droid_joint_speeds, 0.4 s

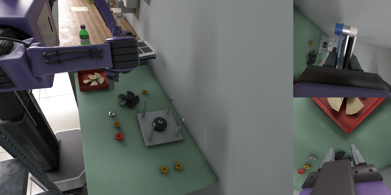R joints 97 6 60 103 -70 -71 -35, 370 42 73, 1 0 -100, 51 86 1, 54. L joints 116 47 10 99 -133 77 -92, 529 210 203, 44 -90 -1, 1 0 100, 36. Torso joints 809. Base. Camera 288 -655 696, 27 64 -71, 96 -27 13

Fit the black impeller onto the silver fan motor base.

[-0.03, 0.34, -0.05, -0.11, 0.01, 0.02, -0.45, 0.43, -0.02, 0.00, 0.01, -0.01, 0.00, 0.01, -0.01, 1.00, 0.006, 0.000, 0.000, 0.000]
